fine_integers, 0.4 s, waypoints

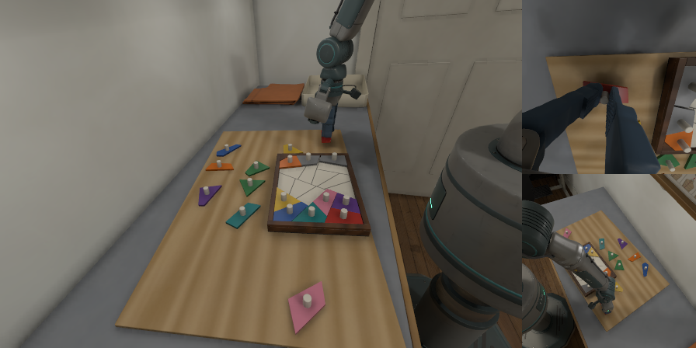R 502 -93 49, 1 0 -100, -18 98 0, 12. Base. Camera 222 606 428, 52 -62 -59, -80 -59 -8
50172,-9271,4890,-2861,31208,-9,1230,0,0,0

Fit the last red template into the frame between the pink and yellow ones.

48952,-5385,8083,-8485,30244,-99,853,16,-17,-1
